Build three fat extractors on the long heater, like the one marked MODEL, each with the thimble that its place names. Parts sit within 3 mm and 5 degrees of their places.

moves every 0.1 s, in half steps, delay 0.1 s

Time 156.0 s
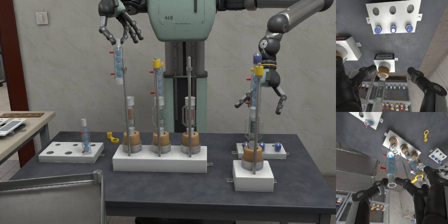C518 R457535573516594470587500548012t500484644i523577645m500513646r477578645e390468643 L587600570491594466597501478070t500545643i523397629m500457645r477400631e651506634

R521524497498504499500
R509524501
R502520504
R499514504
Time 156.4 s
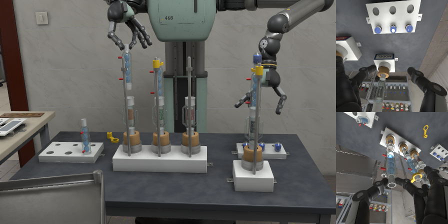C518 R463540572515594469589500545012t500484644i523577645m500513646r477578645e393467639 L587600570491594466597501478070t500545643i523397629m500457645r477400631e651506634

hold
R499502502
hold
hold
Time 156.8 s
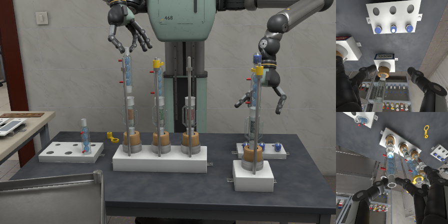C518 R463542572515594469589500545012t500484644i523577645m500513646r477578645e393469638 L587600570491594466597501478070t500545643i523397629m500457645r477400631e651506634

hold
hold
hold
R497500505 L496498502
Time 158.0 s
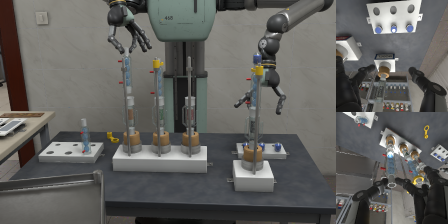C518 R462542572515594469589500545012t500484644i523577645m500513646r477578645e393469639 L587600570491594466597501478081t500550645i523397629m500451647r477400631e651506633

Lt500518498m500483498
hold
hold
hold
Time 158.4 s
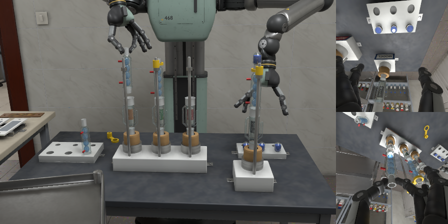C518 R462542572515594469589500545012t500484644i523577645m500513646r477578645e393469639 L587600570491594466597501478126t500573646i523397629m500427647r477400631e651506633

hold
hold
hold
hold
hold
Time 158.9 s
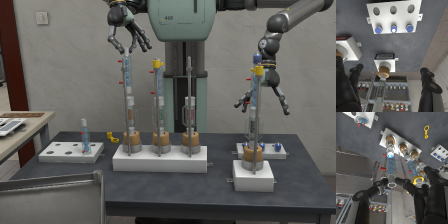C518 R462542572515594469589500545012t500484644i523577645m500513646r477578645e393469639 L587600570491594466597501478126t500576645i523397629m500426646r477399631e651506633

hold
R499504502501506498500 Lt500498500m500502500r500498498
R499510502502514497500 Lt500494500m500506500
R499512502501516496500 Lt500492500m500509500
R499512502499514497500 Lt500490500m500510500
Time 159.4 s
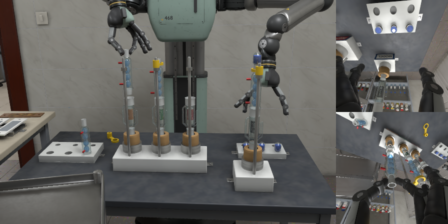C518 R462544572515594469592498539012t500484644i523577645m500513646r477578645e393470638 L587600570491594466597501478123t500572645i523397629m500431647r477400632e651506633

R499512502500510500500 Lt500490500m500510500
R499512504500504500500 Lt500491500m500510500
R501514503 Lt500493500m500511500
R499514502 Lt500494499m500511500
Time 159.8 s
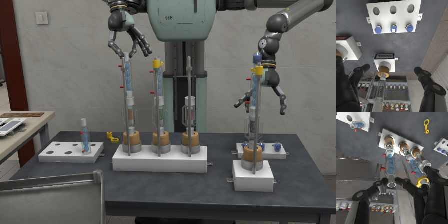C518 R462547572514594468594498534012t500484644i523577645m500513646r477578645e393471637 L587600570491594466597501478099t500561646i523397629m500444647r477400632e651506633

Lt500494499m500511500
R498500503 Lt500493499m500511500
Lt500492500m500512500
Lt500491500m500512500
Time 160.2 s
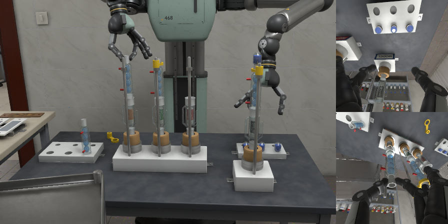C518 R462549572514594468594498534012t500484644i523577645m500513646r477578645e393472637 L587600570491594466597501478079t500554645i523397629m500457647r477400632e651506633

Lt500491500m500512500
Lt500491500m500506500
Lt500491500m500505500
Lt500491500m500504500
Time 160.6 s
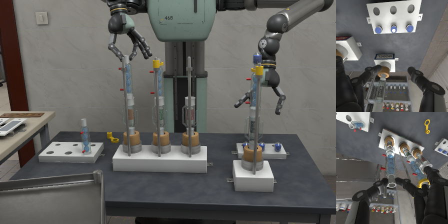C518 R462549572514594468594498534012t500484644i523577645m500513646r477578645e393472637 L587600570491594466597501478058t500544645i523397629m500469647r477400632e651506633

Lt500490500
Lt500489500
Lt500495499i500501501m500510498r500498498
Lt500499500i500499500m500501500r500497497
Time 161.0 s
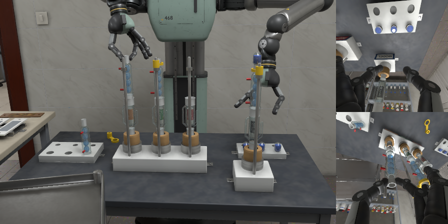C518 R462549572514594468594498534012t500484644i523577645m500513646r477578645e393472637 L587600570491594466597501478043t500533645i523397629m500472647r477400632e651506633

L501500503t500498500
R499504502 L505508506500502500500t500497500m500496501
R499512502t500517493m500475488 L513516509500506500500r500497498
R501512503t500506498m500491497 L521524512501514498500
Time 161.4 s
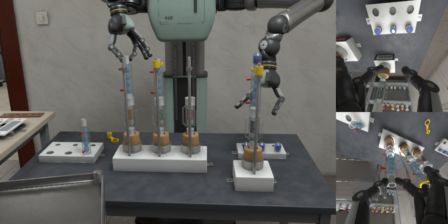C518 R462550572514594468594498534012t500484644i523577645m500513646r477578645e393472637 L588601571491594466597501476040t500531645i523398629m500473647r477401632e651506634

R499508504t500499500m500500501 L526530515504524498500r500497497
R499504504m500500499 L529532515504532498500t500499500
Rm500500499 L529536518504536498500
R499500502t500500499m500500499 L529536518504536498500
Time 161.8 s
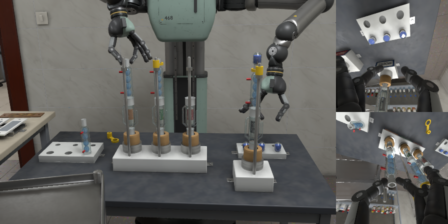C518 R462552572514594468594498534016t500482645i523577645m500516647r477578645e392473636 L593608574486595471591500458039t500530645i523398630m500473647r477398629e654507639

R499498502t500497500i500505498m500503500r500505498 L530536516504536498500
R499490502t500492500i500510495m500508500r500511494 L527536514502536497500i500499499
R499478504t500491500i500513493m500509500r500516491 L524536514503534495500e497498491
R498462506t500495500i500516490m500506500r500515491e504478508 L521534515503530495500e495500487
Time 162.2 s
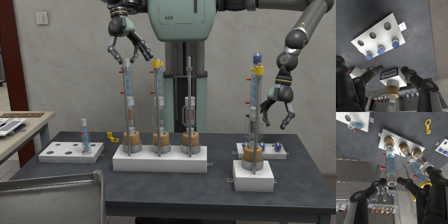C518 R462551572514594468594498534025t500478645i523584642m500520647r477585642e392473636 L599617577481596479576500435039t500530645i523398630m500473647r477397629e655509642

R496456509m500502500r500512491 L518532510502526497500
R491470520502500501500i500508494r500508493 L512538511502518497500
R485494533503502502500t500499500i500506496m500501500 L508536506499510497500
R478522546506504502500r500507494 L504528505
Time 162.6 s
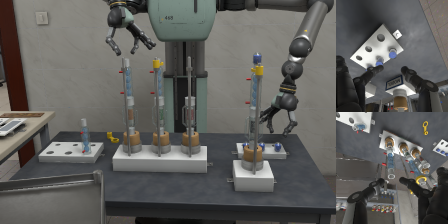C518 R461544575513594469594498534032t500474645i523597633m500524647r477597634e392469639 L603625579480597484564500423039t500530645i523398630m500473647r477397629e654510639

R474548555508506503500i500504497 L501516503
R473568561514510505500r500504496 L499506502
R473576564520514506500e496520495 L499502502
R473582564524516507500e501520488
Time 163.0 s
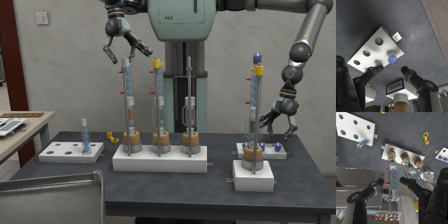C518 R456555587509597476596498528034t500473645i523602629m500525647r477602630e388474642 L604629579481597484563500423039t500530645i523398630m500473647r477397629e653512638

R474580560524518507500r500501499
R472582563525518505500
R471580560525518505500
R470582562525518505500
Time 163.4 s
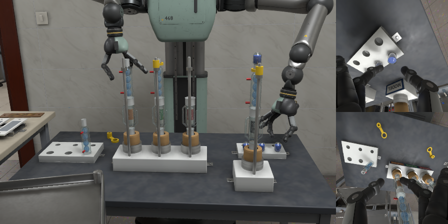C518 R450574600502600494599498515034t500473645i523602629m500525647r477602629e387480640 L604629579481597484563500423039t500530645i523398630m500473647r477397629e653512638

R470582562525516502500e496538492
R468582561525516502500
R469580559525518502500
R467584560526518501500
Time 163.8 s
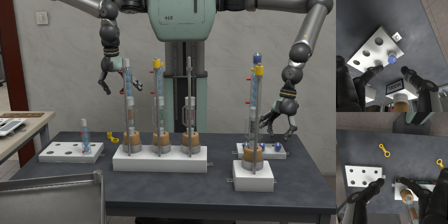C518 R443592614500599513600500502034t500473645i523602629m500525647r477602629e386488638 L604629579481597484563500423039t500530645i523398630m500473647r477397629e653512638

R466582557524518500500
R467582560523518499500e494544505
R468582558523516499500e494544501
R469582552519514496500e495554504
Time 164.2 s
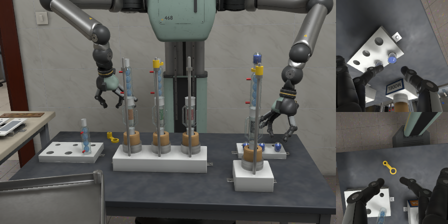C518 R436610627503595531599501488034t500473645i523602629m500525647r477602629e384499639 L603629579481597484563500423039t500530645i523398630m500473647r477397629e653512638

R472584549517512497500e495562511
R477576540511508498500e498558511
R483570532506504499500e499554512
R490556518500502500500e503542507
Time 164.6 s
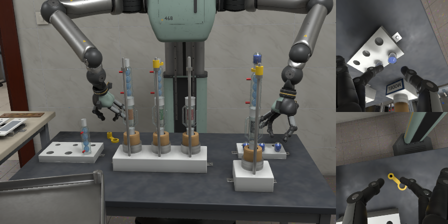C518 R430628637507590542598501481034t500473645i523602629m500525647r477602629e384511641 L603629579481597484563500423039t500530645i523398630m500473647r477397629e653512638

R495546511e508528496
R501528503
R502516501
R500508500
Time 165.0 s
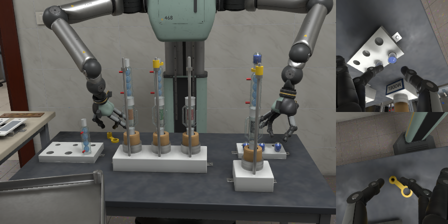C518 R429636638507590542598501480034t500473645i523602629m500525647r477602629e385518641 L604629579481597484563500423039t500530645i523398630m500473647r477397629e653512638

R499504502
hold
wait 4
R502500501
hold
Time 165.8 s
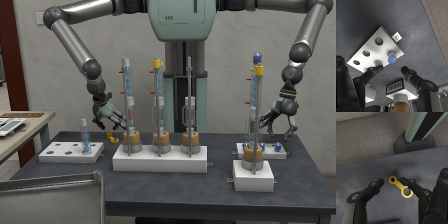C518 R429637638507591542598501480034t500473645i523602629m500525647r477602629e385519640 L604629579481597484563500423039t500530645i523398630m500473647r477397629e653512638

hold
hold
R499498502 L499514502
L499532502t500499500i500499499m500502500
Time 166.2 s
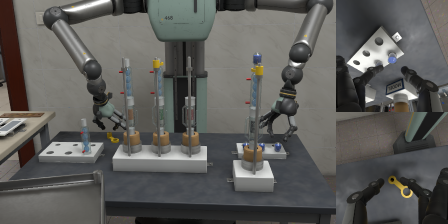C518 R430638638507591542598501480034t500473645i523602629m500525647r477602629e385519640 L604629579481597484563500423039t500530645i523398630m500473647r477397629e653512638

L499540502t500495500m500505500
L499536502t500492500m500505500
L501524503t500495500m500505500
L499512502t500495500m500505500
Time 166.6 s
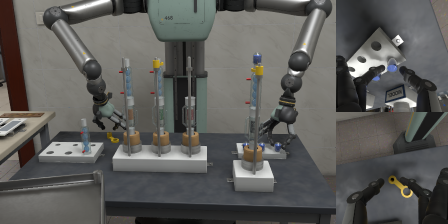C518 R430637638507591542598501480034t500473645i523602629m500525647r477602629e385519640 L603637579481597484563500423030t500525645i523399631m500477647r477397629e651515635

L499504502t500499500m500501500
Lt500493498i500500499m500511496r500502502
Lt500486495i500503502m500521491r500506505
L501494503t500485495i500506505m500522491
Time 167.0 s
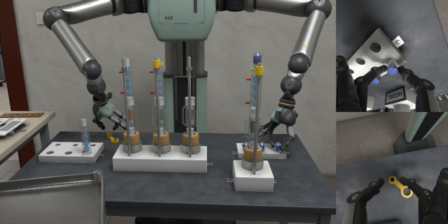C518 R430637638507591542598501480034t500473645i523602629m500525647r477602629e385519640 L603638579481597484563500423021t500521644i523401632m500482646r477398630e650516634

L501486503i500506504r500506505
L499474502t500486495i500504503r500506505
L494454501i500503502r500507505
L489436502t500487495m500519492r500507505
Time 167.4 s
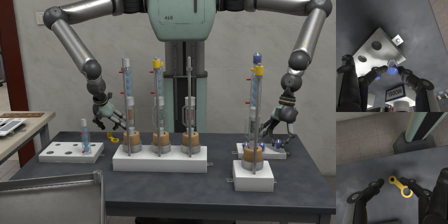C518 R430637638507591542598501480034t500473645i523602629m500525647r477602629e385519640 L603635579481597484563500423019t500520644i523410640m500483645r477406636e651515635

L472422502i500501500r500507504
L451414501r500507504e502470497
L434412501r500506504
L422416500m500519493r500506503
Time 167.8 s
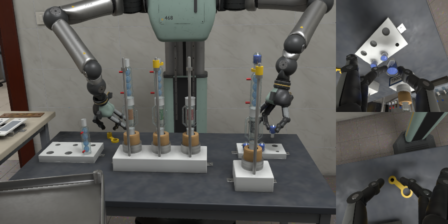C518 R430637638507591542598501480034t500473645i523602629m500525647r477602629e385519640 L596618579481597483563499423019t500520644i523416643m500483645r477414641e653509638

L420422501
L417424501
L416424503t500488496r500503501
L414424502m500518493r500503501
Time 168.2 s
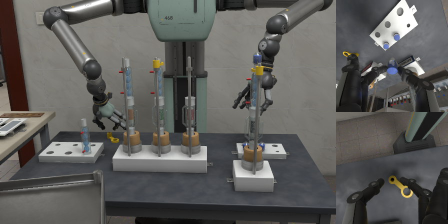C518 R430637638507591542598501480034t500473645i523602629m500525647r477602629e385519640 L578601579481597483563499423019t500520644i523416643m500483646r477420644e650505631

L415426500t500489496m500517493e452466438
Re502502497 L415424500e448458438
L417424501m500516494e446460441
L416426499502502501500t500490497e436456442
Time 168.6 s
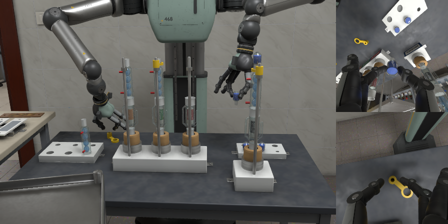C518 R429637638507591542598501480034t500473645i523602629m500525647r477602629e385519641 L559584578481597483564499423020t500520644i523416643m500483646r477422645e640498619

L415428497
L413424496
L413426496m500515494e423440457
L417428494e420430467
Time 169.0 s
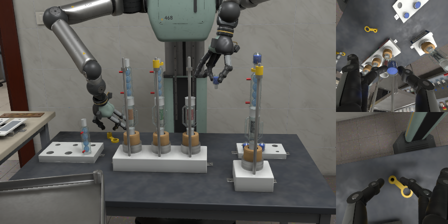C518 R429638638507591542598501480034t500473645i523602629m500525647r477602629e385519640 L541569577480597484563500422020t500520644i523417643m500483646r477422645e626488607

L415428493e419434474
L415430493e416430484
L415428490e415432490
L416430489t500490497m500514495
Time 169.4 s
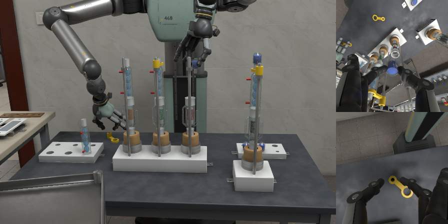C518 R429638638507591542598501480034t500473645i523602629m500525647r477602629e385519640 L522553574480597484563500422020t500520644i523417643m500483646r477422645e609473601

L419434488
L425438490e421454502
L434444491t500491497e428448514
L442452492m500513495e436462512
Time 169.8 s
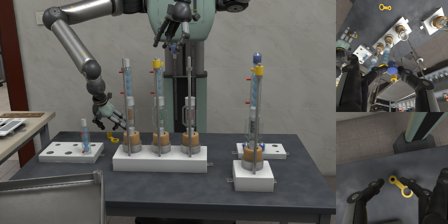C518 R429638638507591542598501480034t500473645i523602629m500525647r477602629e385519640 L504539571480597484563500422020t500520644i523417643m500483646r477422645e591462600

L450464492e443480505
L456474494t500492497
L472496495
L485512497
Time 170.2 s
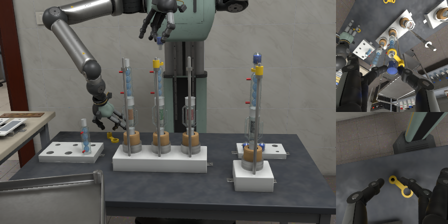C518 R429638638507591542598501480034t500473645i523602629m500525647r477602629e385518640 L493533569480597484563500422020t500520644i523417643m500483646r477422645e579456602

L496518499
L501514503
L504508505
hold
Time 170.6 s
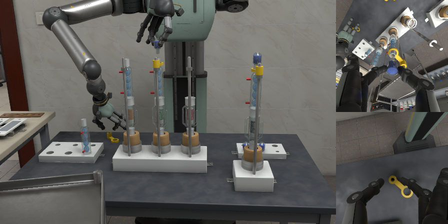C518 R429638638507591542598501480034t500473645i523602629m500525647r477602629e385519640 L491536569480597484563500422020t500520644i523417643m500483646r477422645e577457601

L502500501
hold
hold
hold
